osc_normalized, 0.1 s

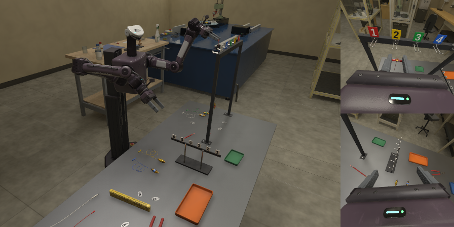R 426 -470 338, 77 -16 -61, 2 -96 28, 110. L 666 98 649, 89 -22 -39, -24 -97 1, 29. Base. Camera 799 -1629 979, -22 85 -48, 96 27 3

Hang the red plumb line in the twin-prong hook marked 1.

[0.000, 0.000, 0.000, 0.000, 0.000, 0.000, -1.00, 0.050, 0.113, 0.006, 0.000, 0.000, 0.000, 0.66, 0.000, 0.000, 0.000]
